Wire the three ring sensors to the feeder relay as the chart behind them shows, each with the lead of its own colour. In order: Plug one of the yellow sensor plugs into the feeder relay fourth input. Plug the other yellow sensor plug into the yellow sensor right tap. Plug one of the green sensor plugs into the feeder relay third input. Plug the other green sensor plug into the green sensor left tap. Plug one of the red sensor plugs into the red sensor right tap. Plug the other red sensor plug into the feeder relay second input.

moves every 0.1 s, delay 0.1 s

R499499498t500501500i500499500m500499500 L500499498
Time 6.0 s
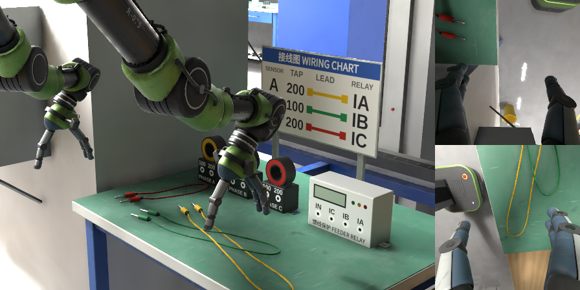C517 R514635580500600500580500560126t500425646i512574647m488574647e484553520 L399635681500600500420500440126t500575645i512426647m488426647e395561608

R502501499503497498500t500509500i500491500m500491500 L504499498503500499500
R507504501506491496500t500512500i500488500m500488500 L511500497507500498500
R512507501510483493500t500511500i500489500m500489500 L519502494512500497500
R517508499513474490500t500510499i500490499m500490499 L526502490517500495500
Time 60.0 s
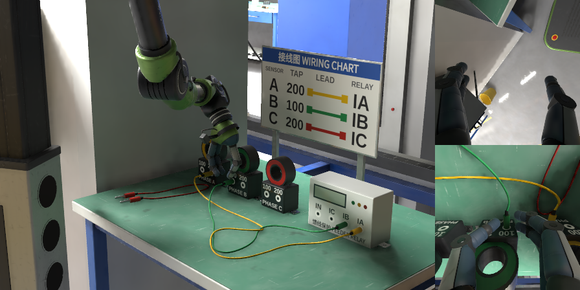C517 R508651698499600502432498573024t500479645i512520646m488520647e472571631 L371636674512592538471540413126t500575645i512426647m488426647e342571587

R482493501510536506500
R482496502513537507500
R481497501514538506500
R480497501514538504500
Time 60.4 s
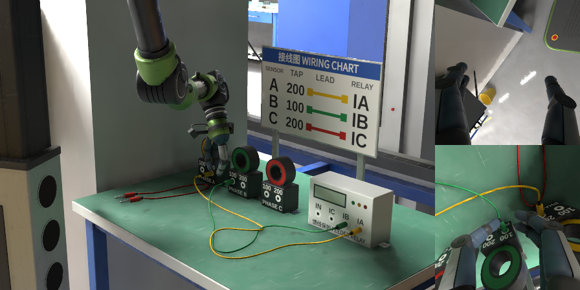C517 R502648699496599515466485593025t500479645i512520647m488520647e472572628 L371636674512592538471540413126t500575645i512426647m488426647e342571587

R478497499511539503500
R477498499509539501500
R475498499506540500500
R475499498503540500500
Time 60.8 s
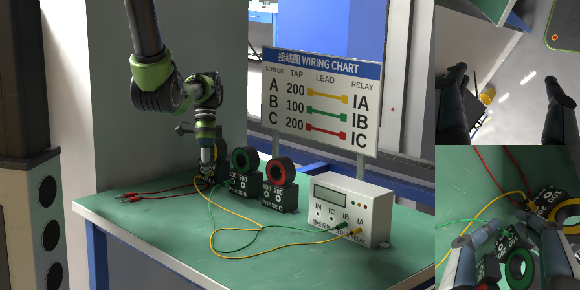C517 R494647700506596529516471594025t500479645i512520647m488520647e468576619 L371636674512592538471540413126t500575645i512426647m488426647e342571587

R475499497500541501500
R475499496498541502500
R474499494496541503500
R474500493495540504500
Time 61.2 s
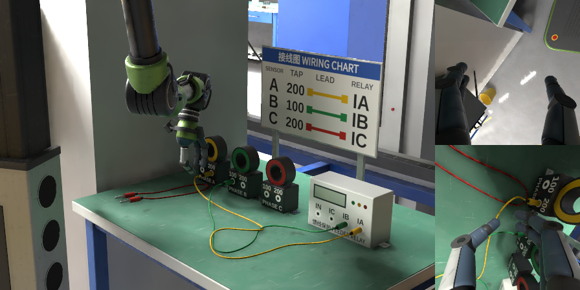C517 R487647699516596523553472580025t500479645i512520647m488520647e466577617 L371636674512592538471540413126t500575645i512426647m488426647e342572587

R475500493495540506500
R475500493496540506500
R475500493496540507500
R474500493497540506500
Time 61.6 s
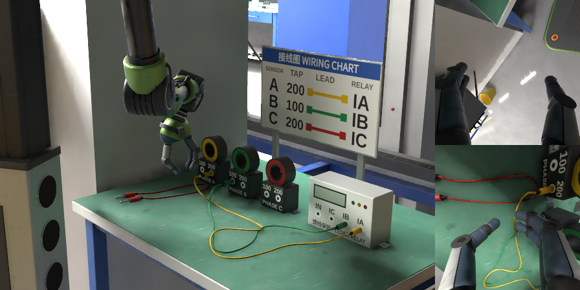C517 R478647697518598510585479548025t500479645i512520647m488520647e465577617 L371636674512592538471540413126t500575645i512426647m488426647e342572587

R475500493498541506500
R475500492499541506500
R475500492500541506500
R474500492501540506500
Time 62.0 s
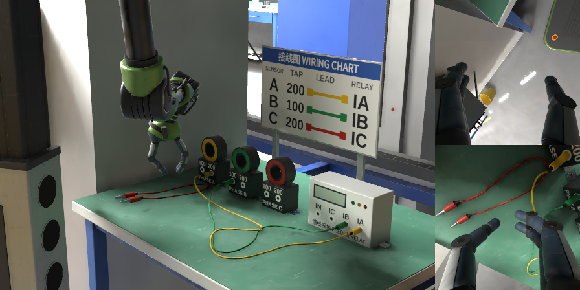C517 R470648694514599499599486504025t500479645i512520647m488520647e464578612 L371636674512592538471540413126t500575645i512426647m488426647e342572587

R474501492501540506500
R474501492502540505500
R474500492503541505500
R475499492503541505500
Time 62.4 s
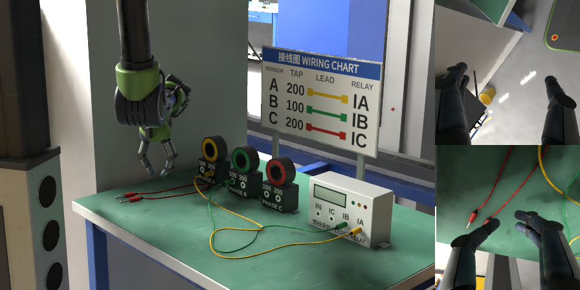C517 R461648692506600495591492459025t500479645i512520647m488520647e462580604 L371636674512592538471540413126t500575645i512426647m488426647e342572587

R475498492504540504500
R476498493504539504500
R476505492503534502500
R478515492502528502500
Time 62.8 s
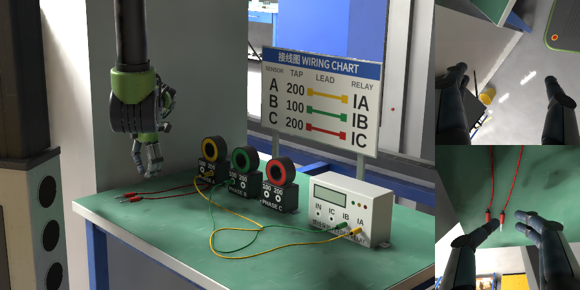C517 R453648690500600498563498422025t500479645i512520647m488520647e460581593 L371636674512592538471540413126t500575645i512426647m488426647e342572587

R481521493501520501500
R486520494501512501500
R492514496501506500500
hold
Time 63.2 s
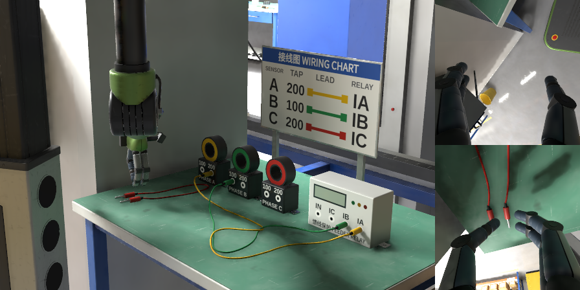C517 R447654688499600499543500410025t500479645i512520647m488520647e460581589 L371636674512592538471540413126t500575645i512426647m488426647e342572587

hold
hold
hold
R500506501500498500500
R501512502500495500500
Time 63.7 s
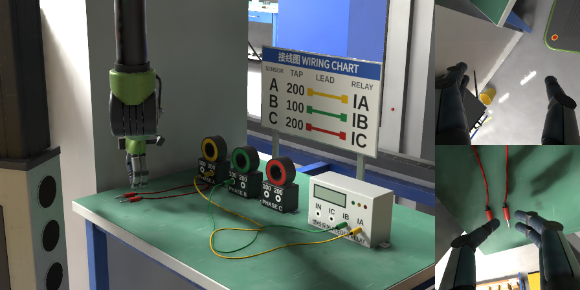C517 R446655688499600499542500409025t500479645i512520647m488520647e460581588 L371636674512592538471540413126t500575645i512426647m488426647e342572587

R501520502500494500500
R501523502500494500500
R501522501
R501517501
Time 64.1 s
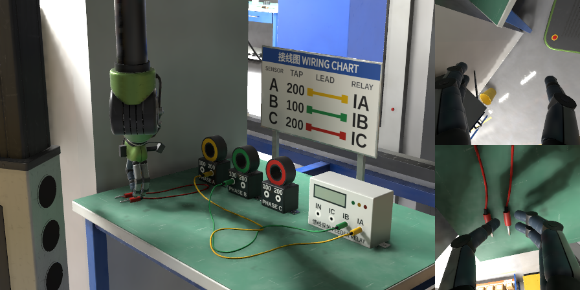C517 R446662689499600499548500412025t500479645i512520647m488520647e460581591 L371636674512592538471540413126t500575645i512426647m488426647e342572587

R501513499
R500509499
hold
hold
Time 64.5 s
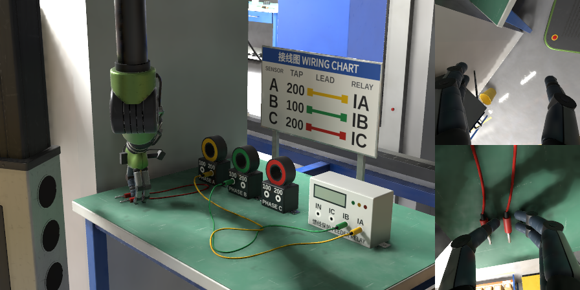C517 R447666689499600499549500413025t500479645i512520647m488520647e459581593 L371636674512592538471540413126t500575645i512426647m488426647e342572587

hold
Rt500503500i500496500m500495500
Rt500504500i500495500m500494500
Rt500504500
Rt500504500i500495500m500494500
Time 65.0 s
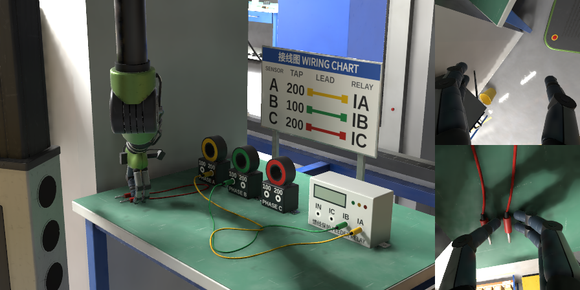C517 R447666689499600499549500413020t500481645i512518647m488517647e459581593 L371636674512592538471540413126t500575645i512426647m488426647e342572587

Rt500504500i500495500m500495500
Rt500504500i500495500m500495500
Rt500504500i500495500m500494500
Rt500499500i500495500m500499500
